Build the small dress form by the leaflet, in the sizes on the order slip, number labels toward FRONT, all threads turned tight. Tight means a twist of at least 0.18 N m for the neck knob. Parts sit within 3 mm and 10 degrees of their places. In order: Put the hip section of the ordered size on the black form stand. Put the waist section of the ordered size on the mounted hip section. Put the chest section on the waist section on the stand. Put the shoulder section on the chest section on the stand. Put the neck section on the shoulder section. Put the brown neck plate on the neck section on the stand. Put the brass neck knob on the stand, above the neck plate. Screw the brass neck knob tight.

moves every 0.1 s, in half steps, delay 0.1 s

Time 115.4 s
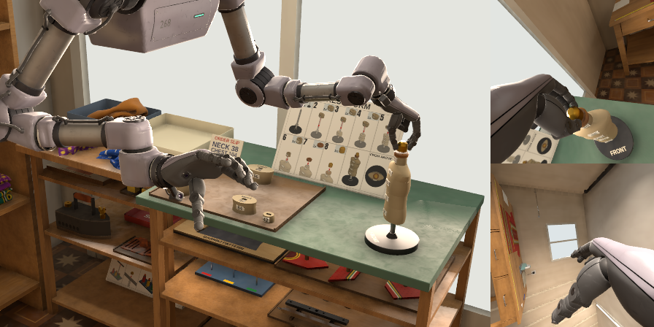C522 R490620506541532415575435512096t515488623i526605624m505606625r484606622l460602603e375606573 L604648656500600501401501487019t515470624i522435625m505438623r488457555l472460551e507617688

L497500500498616501500
L497500500498616501500
L497500500498616501500
L498500501497616503500t503487496m500506498
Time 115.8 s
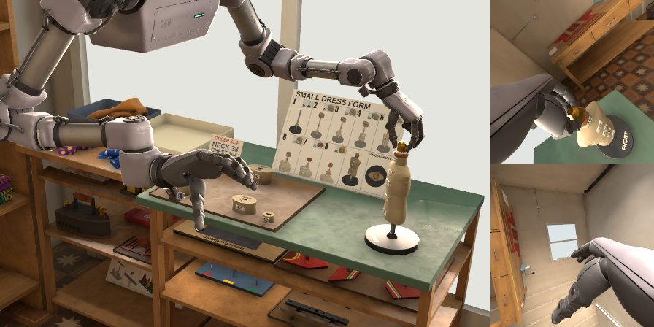C522 R490620506542532415575435512096t515488623i526605624m505606625r484606622l460602603e375606573 L604648656501600501422500563019t514470624i522435625m505437624r488457555l472460551e514602711

L498500501497614503500
L497500500498616501500
L496500498498614501500
L497500500500610503500
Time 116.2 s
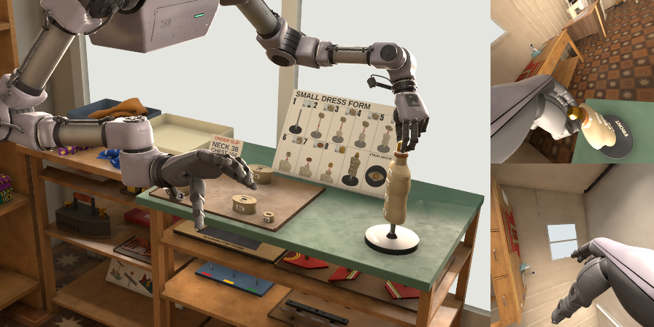C522 R490620506541532415575435512096t515488623i526605624m505606625r484606622l460602603e375606573 L604648656501600500493500600019t515470624i522434625m505437624r488457555l472460551e529596707

L496498498500592503500
L494498500501568502500
L496500501501540502500
hold
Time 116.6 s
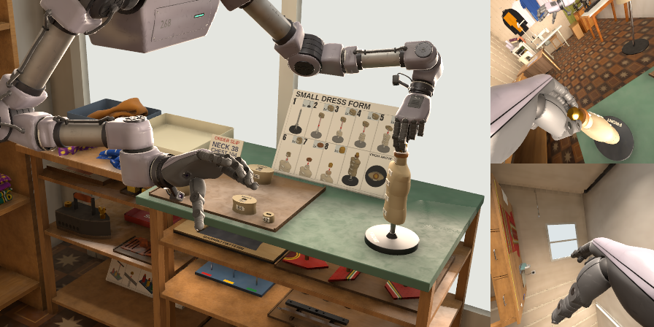C522 R490620506541532415575435512096t515488623i526605624m505606625r484606622l460602603e375606573 L604648655500600499555501583019t515471624i522436625m505438623r488457555l472460551e542597688

hold
hold
Lt501492498i500504499m500502499
Lt501500500i500499500m500501500
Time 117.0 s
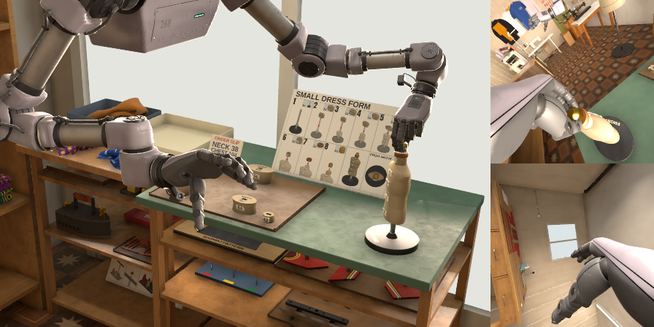C522 R490620506541532415575435512096t515488623i526605624m505606625r484606622l460602603e375606573 L604648655500600499561501579019t515471624i522436625m505439623r488457555l472460551e543596685

Lt500501500m500499500
Li500499500m500499500
Lt501500500i500499500m500499500
Li500498500m500499500
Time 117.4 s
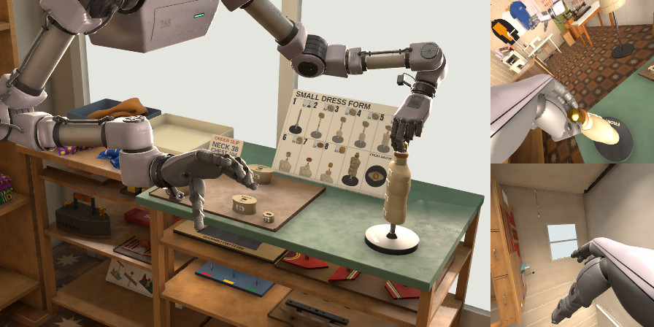C522 R490620506541532415575435512096t515488623i526605624m505606625r484606622l460602603e375606573 L604648655499600499561501579023t514474624i522435625m505437624r488456555l472460551e543597685

Lt501503500i500496500m500496500
hold
hold
Lt500501500i500499500m500498500r500501503l500501502
L500500500500488500500i500499500m500498501r500501505l500501504
